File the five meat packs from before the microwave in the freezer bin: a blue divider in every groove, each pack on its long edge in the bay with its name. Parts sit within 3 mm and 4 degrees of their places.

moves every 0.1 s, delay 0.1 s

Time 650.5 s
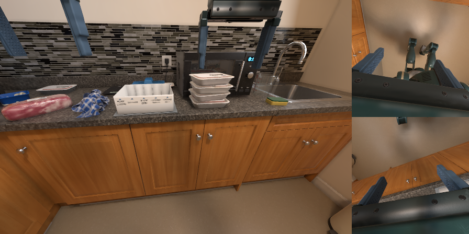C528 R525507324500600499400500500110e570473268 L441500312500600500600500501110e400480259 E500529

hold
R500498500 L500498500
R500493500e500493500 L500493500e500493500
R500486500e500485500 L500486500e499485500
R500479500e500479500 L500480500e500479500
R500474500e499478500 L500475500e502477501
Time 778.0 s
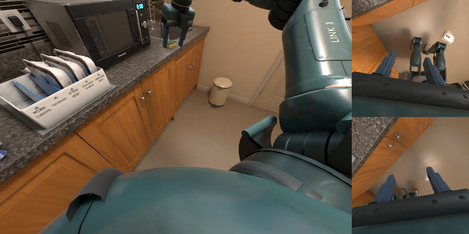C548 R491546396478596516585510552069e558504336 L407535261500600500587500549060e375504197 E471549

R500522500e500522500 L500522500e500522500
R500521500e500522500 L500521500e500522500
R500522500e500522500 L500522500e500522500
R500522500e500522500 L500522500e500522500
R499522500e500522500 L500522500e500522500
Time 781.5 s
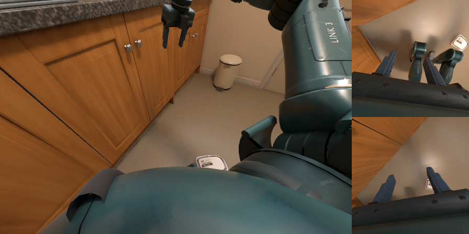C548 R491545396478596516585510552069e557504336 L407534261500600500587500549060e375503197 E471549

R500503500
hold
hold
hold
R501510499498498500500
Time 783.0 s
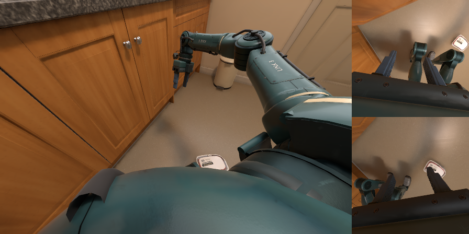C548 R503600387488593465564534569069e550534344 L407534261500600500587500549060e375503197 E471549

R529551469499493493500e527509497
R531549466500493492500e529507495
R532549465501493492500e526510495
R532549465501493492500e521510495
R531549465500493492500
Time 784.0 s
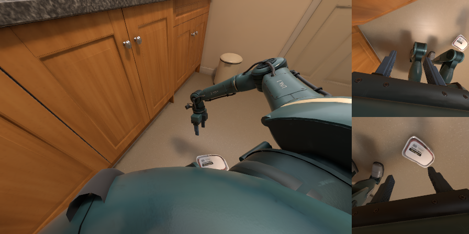C548 R534650353517593468556518581078e569546340 L407534261500600500587500549060e376503198 E471549

R529557481510510502506
R528558483511513503500
R527558483511514503506
R527558484511513504500e509531484
R527557484512513504506
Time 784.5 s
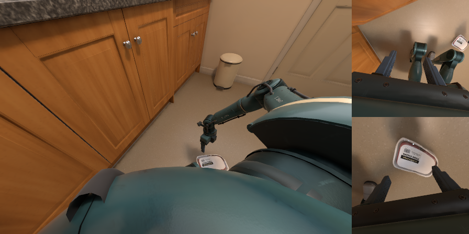C548 R549681343508598482571507570090e576560333 L407534261500600500587500549060e376503197 E471549

R527556484512513504500
R524551486511512504500
R519539489508509503500
R512524494505506502500
R505511498503503501500
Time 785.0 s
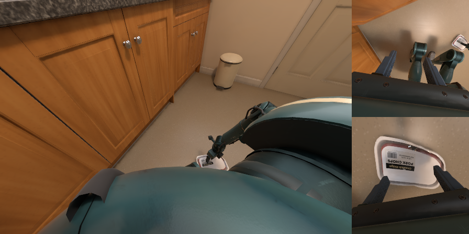C548 R561705335500600498584501555096e577577324 L407534261500600500587500549060e376503198 E471549

hold
hold
hold
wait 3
R499501500
hold
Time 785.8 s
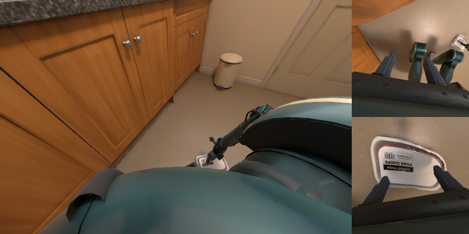C548 R562707335500600500585500553096e576579323 L407534261500600500587500549060e376503198 E471549

hold
hold
R501504499
R501509497500501500500
R502517494500502500500
R503523492500502499500
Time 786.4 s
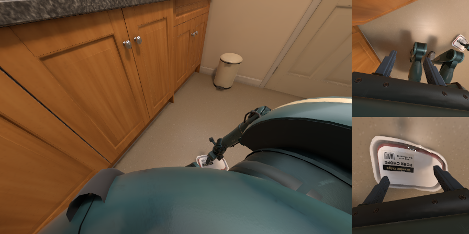C548 R562709335500600500585500553096e575581322 L407534261500600500587500549060e376503198 E471549

R503526492500502499500
R502524495500502500500
R502520497
R501515498
R501510499
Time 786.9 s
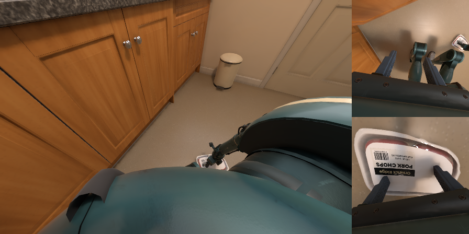C548 R563721332500600500587500550096e569594313 L407534261500600500587500549060e376503198 E471549

R501509497
hold
R500507497
hold
hold
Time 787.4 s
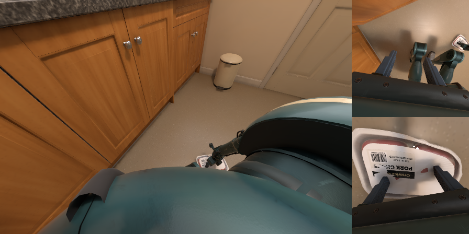C548 R563723333500600500587500550097e568597310 L407534261500600500587500549060e376503198 E471549

hold
hold
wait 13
R500504497499503500500
R500502497499507500500
R500502496500513500500
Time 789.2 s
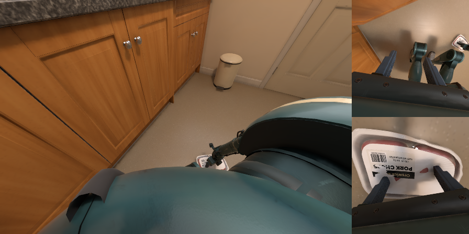C548 R563723332500600500588500548096e568596310 L407534261500600500587500549060e376503198 E471549

R501503496500517500500
R501504496500520500500
R501504495499522500500
R501503494499522500500
R500504494499522500500
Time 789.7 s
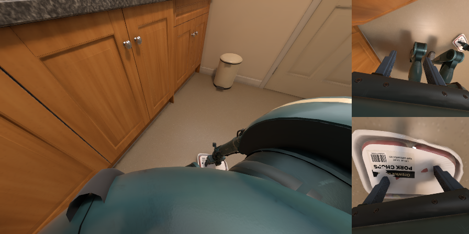C548 R564722333500600501598500521096e568596311 L407534261500600500587500549060e376503198 E471549

R500504494499522500500
R500504494499522500500
R499504494499522501500
R499503494499522501503
R499503494499523500503
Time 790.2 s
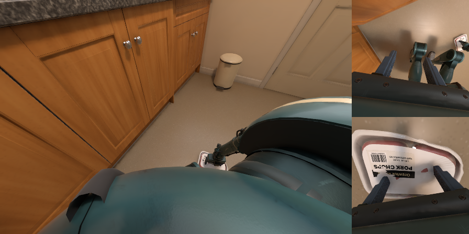C548 R565722332500600501599500487096e568595312 L407534261500600500587500549060e376503198 E471549

R499504494499522500500
R499504494499522501500
R499504495500522501500
R499504495500522501500
R498504494499521501500
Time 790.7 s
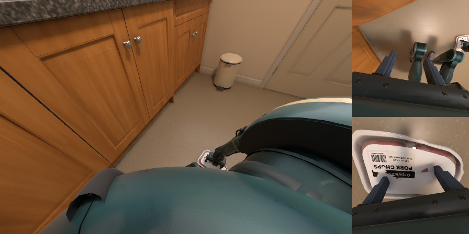C548 R565722331501600501588500452098e568595312 L407534261500600500587500549060e376503198 E471549

R498504494499517501500
R497504494499512501500
hold
hold
hold
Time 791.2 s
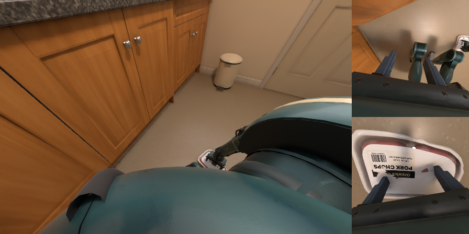C548 R566722331501600500580499440098e568595313 L407534261500600500587500549060e376503198 E471549

hold
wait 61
R497504494500506501500
R497504494500510501500
R497504494499516501500
R496504494499522501500
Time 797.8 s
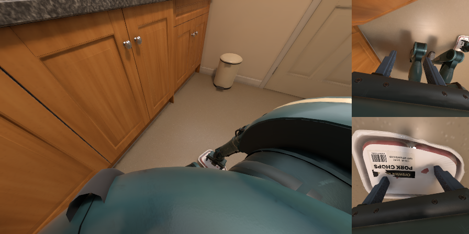C548 R566722331501600501576500435098e568595313 L407534261500600500587500549060e376503198 E471549

R496503494499525501500
R496504494500526502500
R496504494500527502500
R497504494500527501500
R495504494500526501500
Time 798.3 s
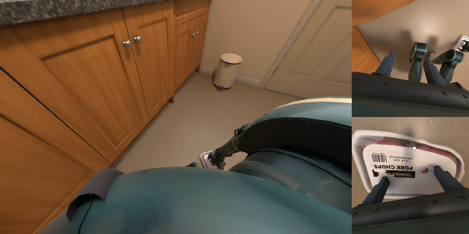C548 R566722330501600500544500410098e567594314 L407534261500600500587500549060e376503198 E471549

R495504495500526501500
R495504495500527502500
R495504495500527502500
R496504496500527502500
R495504496501526501500
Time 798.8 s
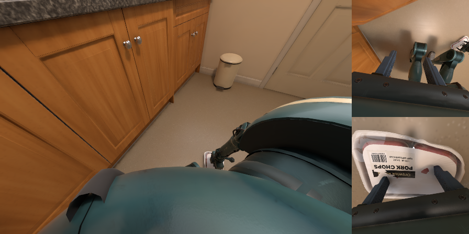C548 R566722329501600499499499400098e566594315 L407534261500600500587500549060e376503198 E471549

R496504496501526501500
R496504496501527501500
R496504497500527501500
R496504498501527501500
R497504498501527501500
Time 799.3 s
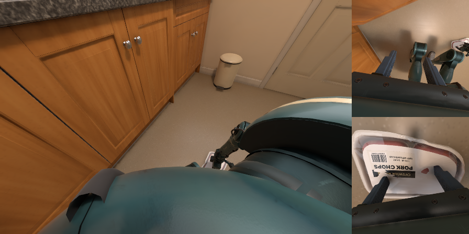C548 R566722328501600499458500409098e565593316 L407534261500600500587500549060e376503198 E471549

R497504498501527501500
R497504498501527501500
R497502498501525501500
R497495499501518500500
R497488500501511500497
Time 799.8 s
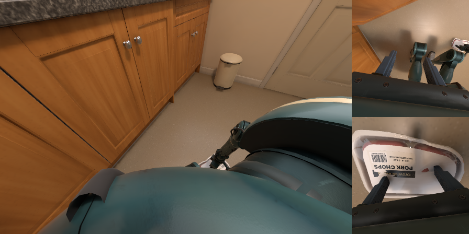C548 R566722327500600499429500430098e564593316 L407534261500600500587500549060e376503198 E471549

R499486500501504500500
R502487498501500500500
R501489498502498501500e505489508
R501490499502497500500e510489505
R504492494505491498500e518492500
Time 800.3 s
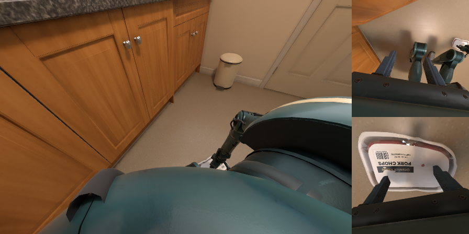C548 R566715327500600502427501432095e565585324 L407534261500600500587500549060e376503198 E471549

R507493487509483497494e526495493
R511496482511477496500e533500483
R509498483513475496500e534506475
R510499483515474496496e527508474
R509498482515474497500
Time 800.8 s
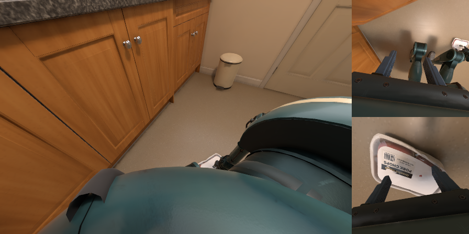C548 R570713319501597523459522411085e580586315 L407534261500600500587500549060e376503198 E471549

R507499481515474497495
R507499482514474497500
R507499481514474497496
R507498480514474496500
R506498480514475496496
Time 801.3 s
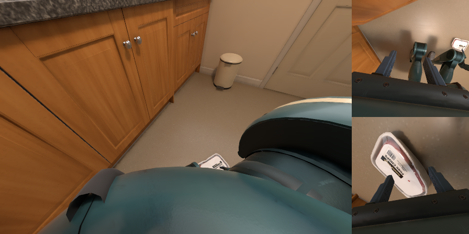C548 R574712310491589544500544410076e583590307 L407534261500600500587500549060e376503198 E471549

R506498482514476497494e503513475
R505499485511481498500e503510478
R504499489507487498500
R501500494504493499500
R501500498
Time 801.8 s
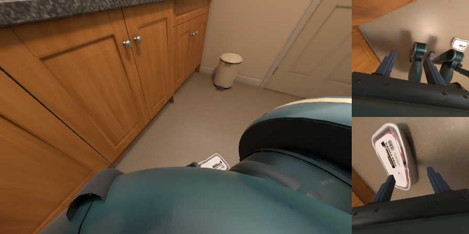C548 R576711302477580555531560426070e584596297 L407534261500600500587500549060e376503198 E471549

hold
hold
R499504507
R497508514500500500494
R494514523501499500500
